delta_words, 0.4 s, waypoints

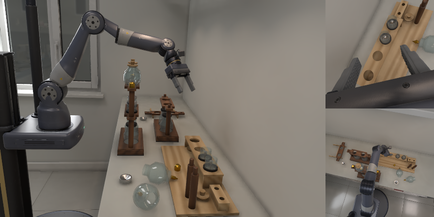R 118 222 1095, 44 77 -46, -71 -1 -70, 74. Base. Camera 1399, 2 28 96, 100 -5 0

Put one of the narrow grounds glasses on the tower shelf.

R away 2 tipaway 0 B501480499
